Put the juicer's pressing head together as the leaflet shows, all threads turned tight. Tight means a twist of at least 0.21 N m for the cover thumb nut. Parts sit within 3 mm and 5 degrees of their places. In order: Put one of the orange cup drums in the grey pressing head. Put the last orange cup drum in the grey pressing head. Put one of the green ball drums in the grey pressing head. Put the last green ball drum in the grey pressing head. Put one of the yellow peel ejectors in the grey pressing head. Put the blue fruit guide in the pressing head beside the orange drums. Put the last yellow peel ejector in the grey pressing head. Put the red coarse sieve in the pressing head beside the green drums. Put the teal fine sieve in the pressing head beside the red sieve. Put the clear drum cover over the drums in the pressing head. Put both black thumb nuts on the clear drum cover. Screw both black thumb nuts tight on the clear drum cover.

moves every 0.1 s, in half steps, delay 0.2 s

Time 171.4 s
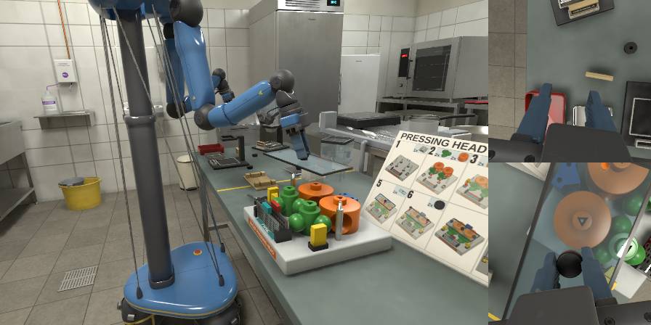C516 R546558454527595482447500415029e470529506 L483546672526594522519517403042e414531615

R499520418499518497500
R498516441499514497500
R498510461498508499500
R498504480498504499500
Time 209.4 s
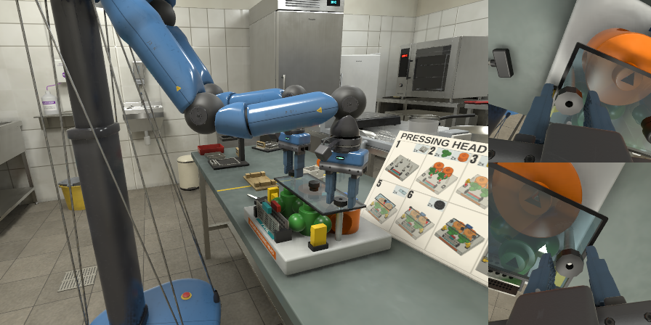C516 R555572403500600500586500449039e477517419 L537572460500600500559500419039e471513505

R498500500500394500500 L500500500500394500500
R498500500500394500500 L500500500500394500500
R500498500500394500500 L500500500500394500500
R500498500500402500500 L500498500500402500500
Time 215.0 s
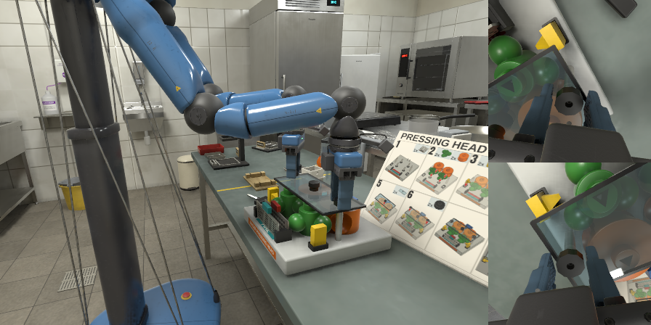C516 R555572403500600500497500600039e477517419 L537572460500600500536500593039e471513505

R500498500500398500500 L500500500500398500500
R500498500500394500500 L500500500500396500500
R500500500500394500500 L500500500500396500500
R500500500500394500500 L500498500500394500500
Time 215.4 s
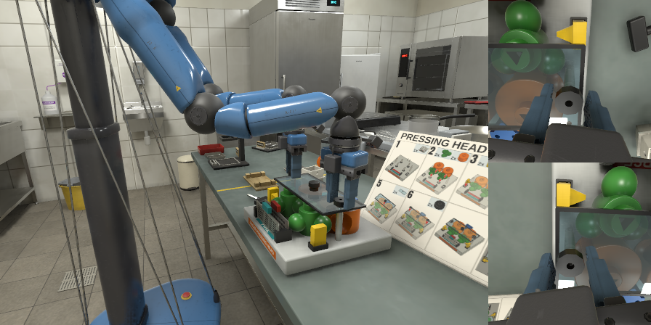C516 R555572403500600500432500573039e477517419 L537572460500600500467500594039e471513505

R500500500500394500500 L498498500500394500500
R500500500500394500500 L498500500500394500500
R500500502500394500500 L500500500500394500500
R500498502500396500500 L500500502500396500500
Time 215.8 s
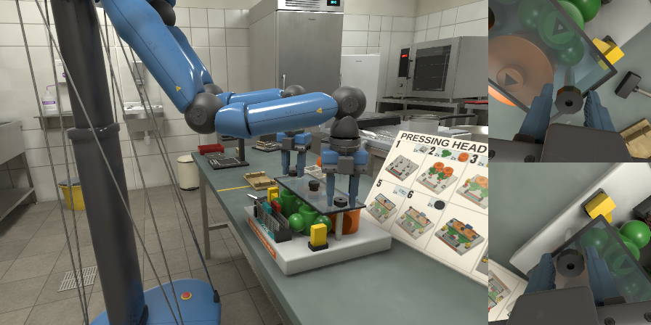C516 R555572403500600500400500501039e477517419 L537572459500600500409500541039e471513505

R500498500500394500500 L500498502500396500500
R498500500500394500500 L500498500500394502500
R498500500500394502500 L500500500500394502500
R500498500500394502500 L500500500500394500500
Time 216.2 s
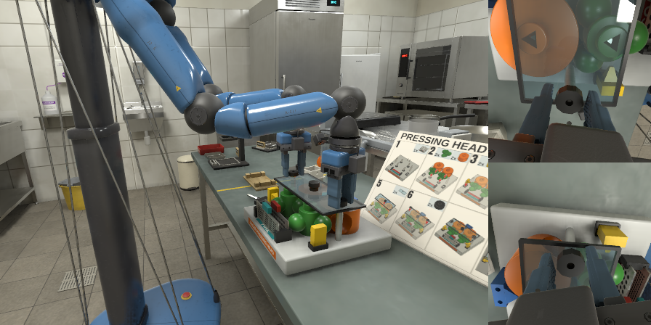C516 R555572403500600500430500429039e476518419 L537572460500600500407500463039e471513505

R500498500500394500500 L498500500500394500500
R500500500500394500500 L498498500500396500500
R500500500500394500500 L500498500500396500500
R500498500500394500500 L500498500500394500500
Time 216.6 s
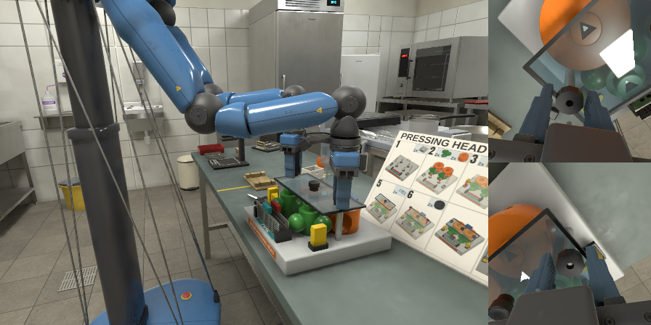C516 R555572403500600500503500400039e477517419 L537572460500600500462500408039e471513505

R498500500500396500500 L500500500500394500500
R498500500500396500500 L500500500500396500500
R500500500500394500500 L500500500500396500500
R500498500500394500500 L500498500500394500500
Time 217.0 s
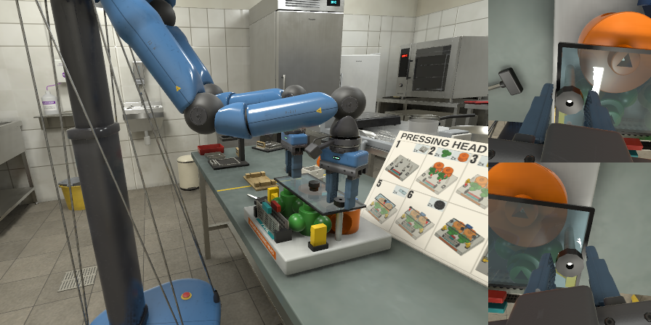C516 R555572403500600500574500433039e476518419 L537572460500600500540500408039e471513505

R500498500500394500500 L498498500500394500500
R500500500500394500500 L498498500500394500500
R500500500500394500500 L500500500500394500500
R500498500500394500500 L500500500500396500500
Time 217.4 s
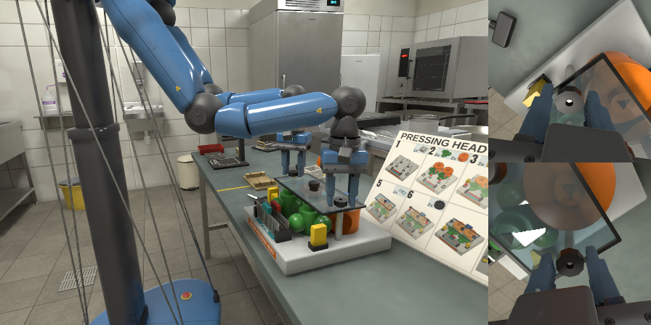C516 R555572403500600500600500507039e477517419 L537572460500600500594500465039e471513505

R500498500500394500500 L500498500500396500500
R500500500500402500500 L500498500500402500500
R498500500500438500500 L500500500500438500500
hold
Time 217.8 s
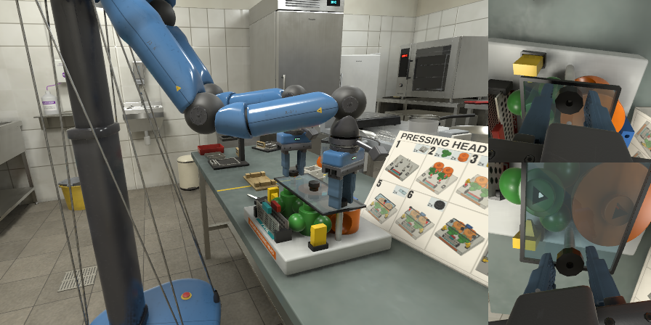C516 R555572403500600500566500575039e477517419 L537572460500600500591500541039e471513505

hold
R500500500500500500483 L500498500500500500482
hold
hold
hold
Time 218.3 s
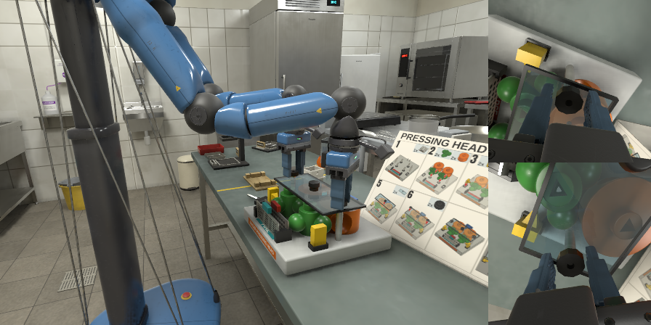C516 R555572403500600500558500582039e477517419 L537572460500600500587500550039e471513505

hold
hold
R500498500500508500500 L500500502500508498500
R500498500500546500490 L500500502500544498500
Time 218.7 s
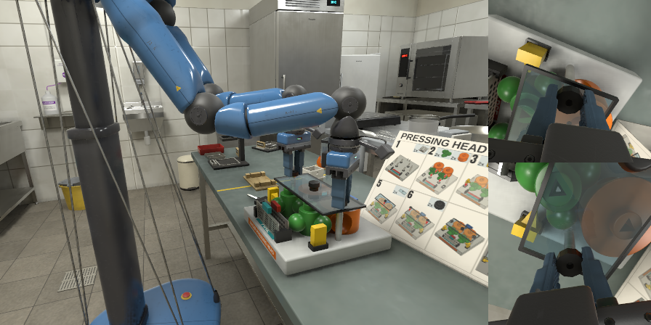C516 R555572403500600500558500582029e477517419 L537572459499600500587501549029e471513505

R500498500500586500500 L500500500500584500500
R500498500500602500500 L500500500500602500500
R500498500500604500500 L500500500500604500500
R500498500500606500500 L500500500500604500500
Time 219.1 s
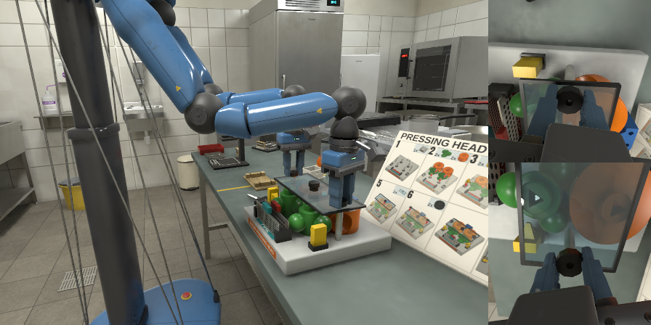C516 R555572403500600500592500540029e477517419 L537572459500600500600500498029e471513505

R500498500500606500500 L500500500500606500500
R500498500500606500500 L500500500500606500500
R500498500500606500500 L500500500500606500500
R500498500500606500500 L500500500500606500500
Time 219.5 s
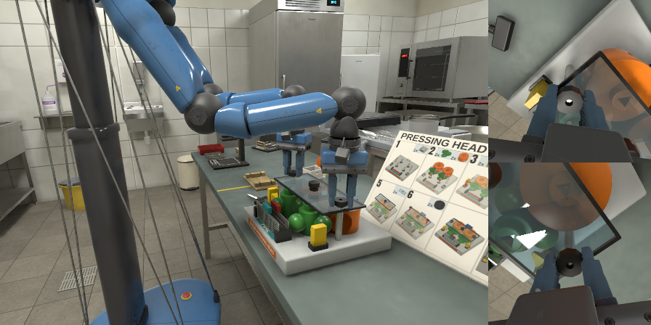C516 R555572403500600500592500462029e477517419 L537572459500600500568500427029e471513505

R500498500500606500500 L500500500500606500500
R500498500500606500500 L500500502500604500500
R500498500500606500500 L500500502500606500500
R502500500500606500500 L500500502500606500500
